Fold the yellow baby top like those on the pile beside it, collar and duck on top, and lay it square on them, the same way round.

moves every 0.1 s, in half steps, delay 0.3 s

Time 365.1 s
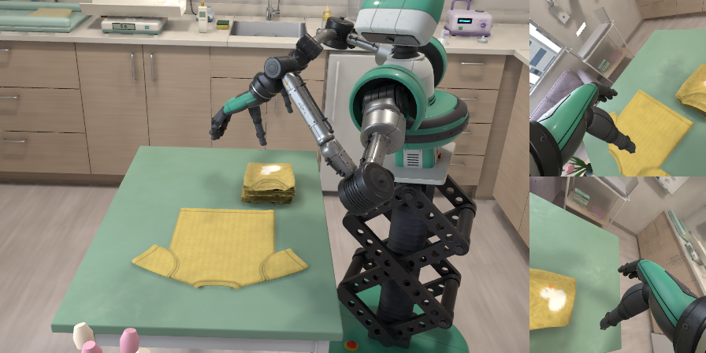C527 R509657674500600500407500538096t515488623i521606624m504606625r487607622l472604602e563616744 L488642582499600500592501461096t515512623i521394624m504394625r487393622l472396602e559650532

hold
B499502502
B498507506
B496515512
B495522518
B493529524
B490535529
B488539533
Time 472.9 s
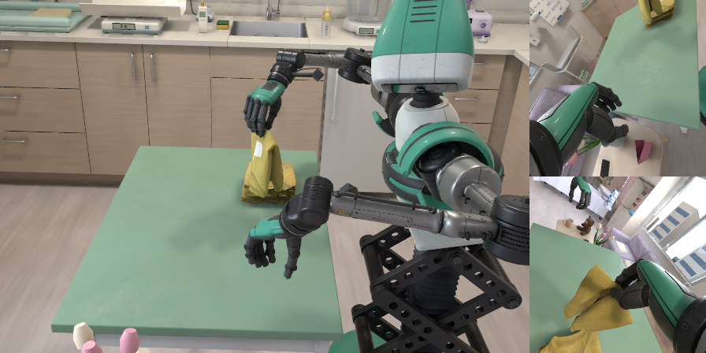C527 R503651611487596475453472417000t521546621i520562626m504555624r487552622l472554609e577632703 L510664481500600500563500422039t515480624i521426625m504426625r488425622l473424609e605624451

R507500519490468503500
R506502515490470501500
R506502513492470501500
R506502513492472501500
R504500512492474501500e483500494
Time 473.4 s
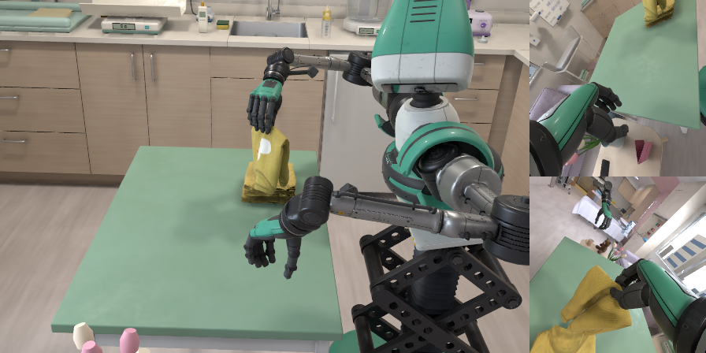C527 R506651616492593464479463409000t521546621i519562626m504555624r487552622l472554609e578635704 L510664481500600500563500422039t515480624i521426625m504426625r488425622l473424609e605624451

R503500508494484501500
hold
hold
hold
hold
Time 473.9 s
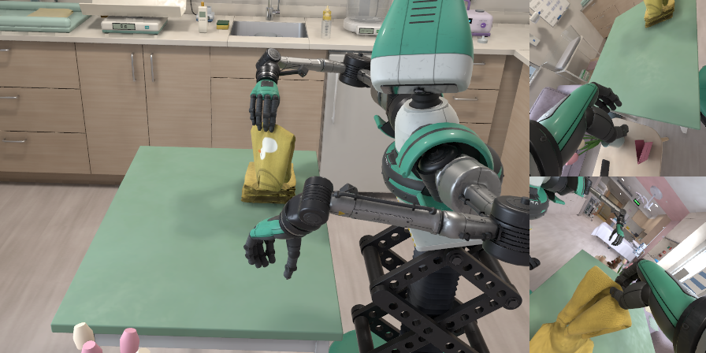C527 R507652619499590457498457410000t521546621i519562626m504554624r487552622l472554609e575635703 L510665481500600500563500422039t515480624i521426625m504426625r488425622l473424609e605624451

hold
hold
R500500500502498500500
hold
R500500500500500500500
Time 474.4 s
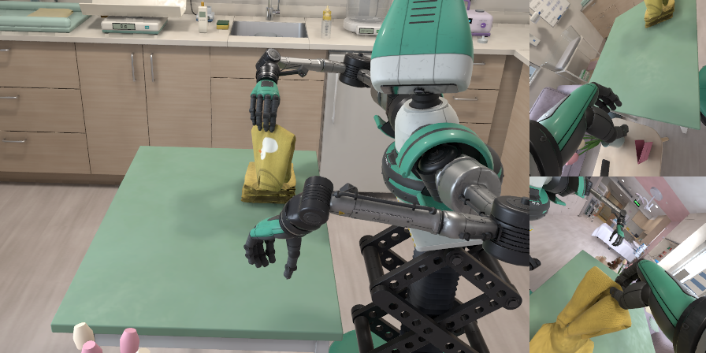C527 R507652619499590457498457410000t521546621i519562626m504554624r487552622l472554609e575635703 L510664481500600500563500422039t515480624i521426625m504426625r488425622l473424609e605624451

hold
hold
hold
hold
hold
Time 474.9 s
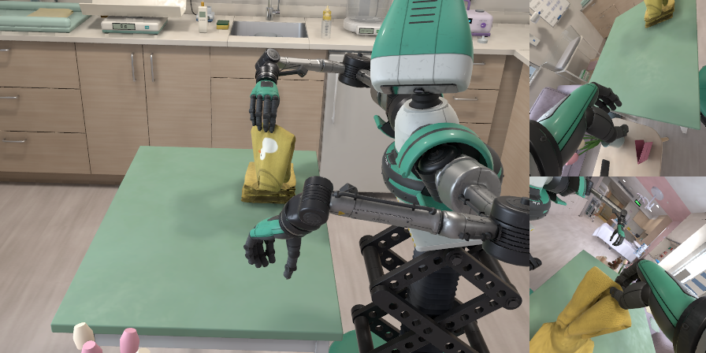C527 R507652619500590457499457410000t521546621i519562626m504554624r487552622l472554609e575635703 L510664481500600500563500422039t515480624i521426625m504426625r488425622l473424609e605624451

hold
hold
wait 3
R499498490504496501500
R498498482506492503500
R497496476509490505500
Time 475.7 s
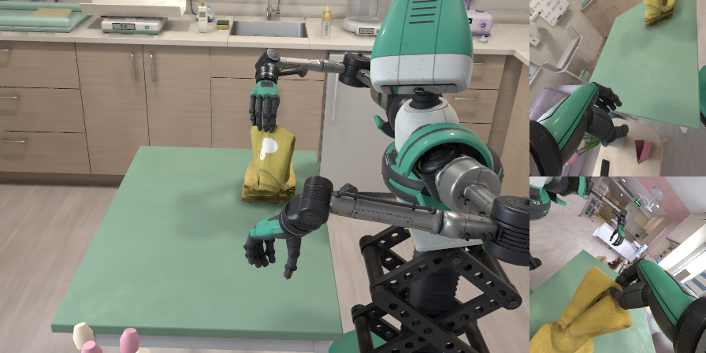C527 R507652619500590457499457410000t521546621i519562626m504554624r487552622l472554609e575635703 L510664481500600500563500422039t515480624i521426625m504426625r488425622l473424609e605624451

R496496472511488507500
R494498469513486506500
R493498467515484506500
R493498465515482506500
R495500464515482506500
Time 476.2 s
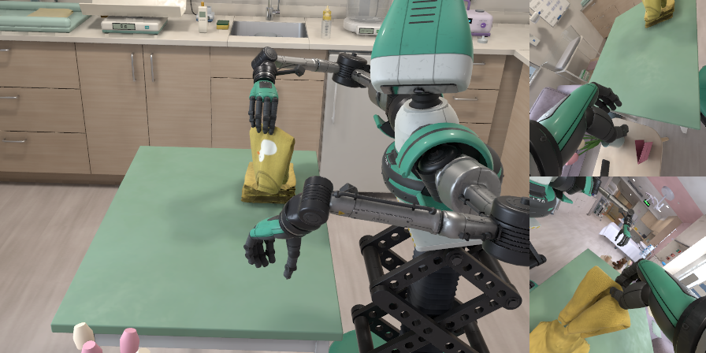C527 R506652614500593463506463407000t521546621i519561626m504554624r487552622l472554609e569634700 L510664481500600500563500422039t515480624i521426625m504426625r488425622l473424609e605624451

R493502467517480506500
R493502467517478506500
R493506467519478503500e454478456
R493508467519480503500
R494506469519480503500
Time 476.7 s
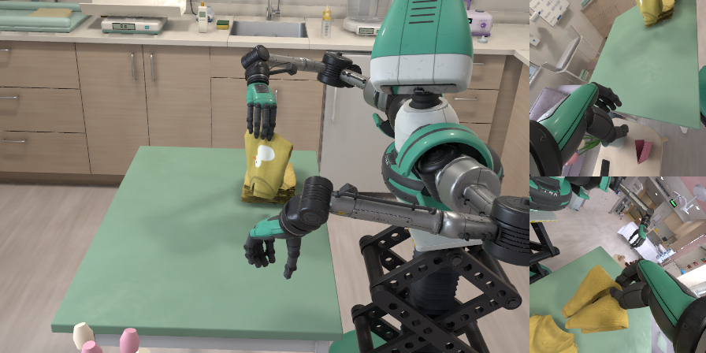C527 R504652606500597477524478405000t522546621i519561626m504554624r487552622l472554609e555632692 L510664481500600500563500422039t515480624i521426625m504426625r488425622l473424609e605624451

R494510473518478502500
R494512475516478502500
R495514476516478502500
R497514480518480502500
R498514482516480500500
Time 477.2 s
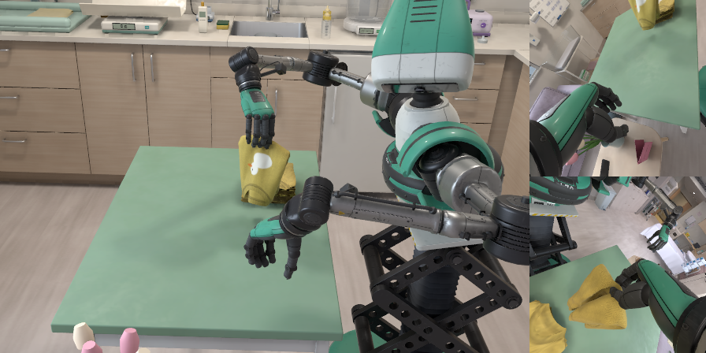C527 R502655598501600496545496411000t522547621i519561626m504554623r487552622l472554609e542627678 L510665481500600500563500422039t515480624i521426625m504426625r488425622l473424609e605624451

R498516484516480500500
R498518488516482498500
R499516490514484498500
R499516492512486498500
R501514494510488499500
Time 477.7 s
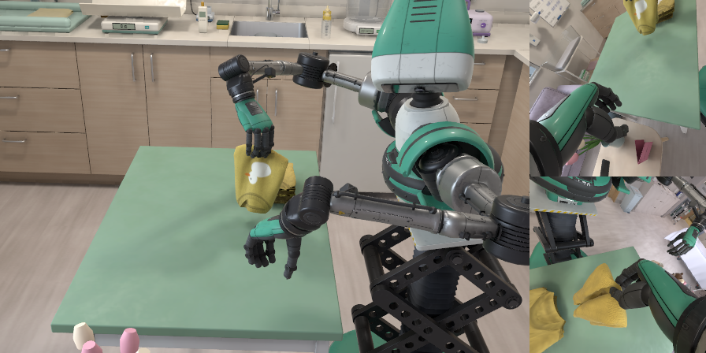C527 R501659593500599511561509421000t522547621i519561626m504553623r487552622l472554609e535626666 L510664481500600500563500422039t515480624i521426625m504426625r488425622l473424609e605624451

R501512496508490499500
hold
R500502500502498500500
hold
hold
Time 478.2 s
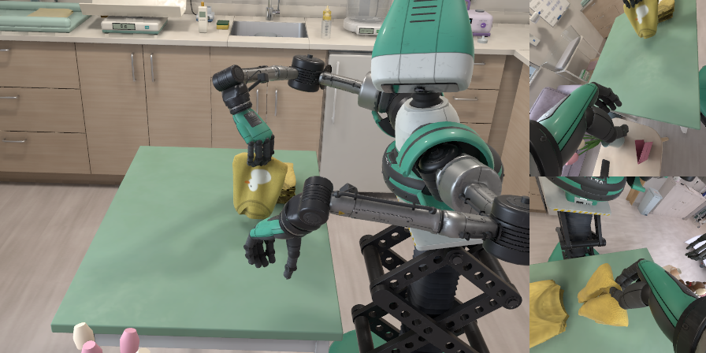C527 R501663592501598520569514429000t522547621i519561626m504553623r487552622l472554609e532626661 L510664480500600500563500422039t515480624i521426625m504426625r488425622l473424609e605624451

hold
hold
hold
R502504500
R502510498502500500500e500496498
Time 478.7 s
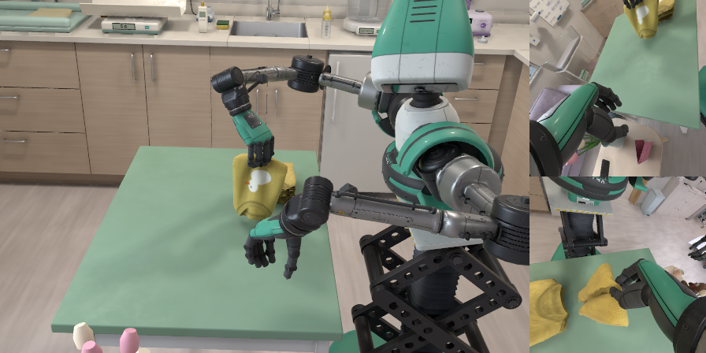C527 R501663592501598521570514430000t522547621i519561626m504553623r487552622l472554609e532626660 L510664481500600500563500422039t515480624i521426625m504426625r488425622l473424609e605624451

R501514496504498499500
R499512494
R501514492504500499500
R501516490504500499500
R500516488504498501500
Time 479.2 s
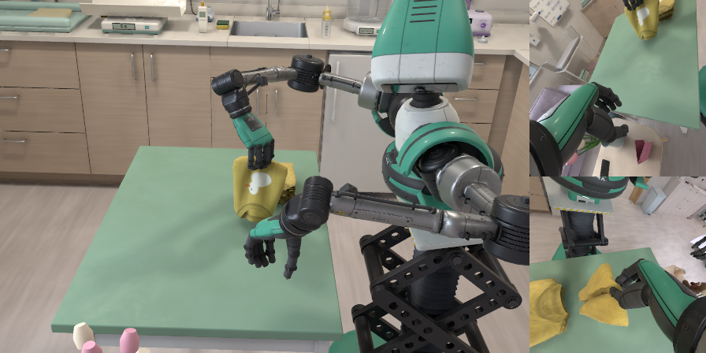C527 R501665592501597522570515431000t522547621i519561626m504553623r487552622l472554609e532626659 L510664481500600500563500422039t515480624i521426625m504426625r488425622l473424609e605624451

R500516486504498501500
R501516480506500499500
R501516478506500499500
R501516476
R502516473504498501500
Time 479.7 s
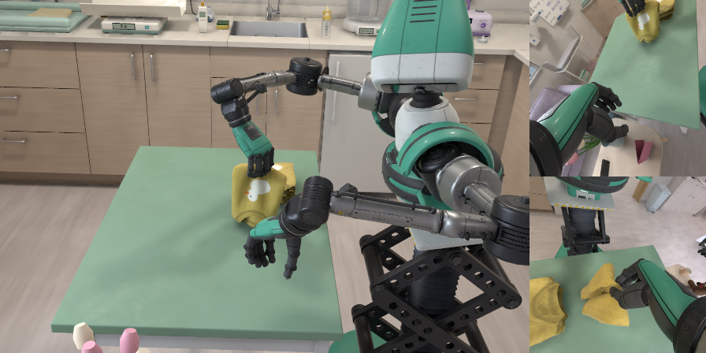C527 R501670588501597526571518432000t522547621i519561626m504553623r487552622l472554609e530627655 L510664481500600500563500422039t515480624i521426625m504426625r488425622l473424609e605624451

R502518469506498499500
R502518467506500499500
R501520465506500501500e493500461
R501520464506498501500e494498456
R501522464506498501500
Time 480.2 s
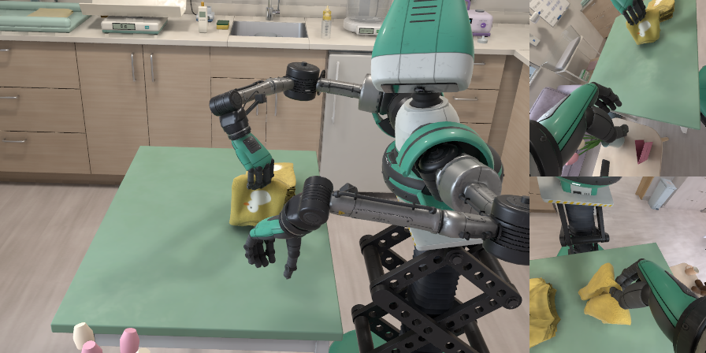C527 R501674582501595530571521433000t522547621i519561626m504553623r487552622l472554609e528629649 L510664481500600500563500422039t515480624i521426625m504426625r488425622l473424609e605624451

R501522462504498499500
R501526464504498499500
R501526464506500501500
R501528464506500501500
R501530464506498499500
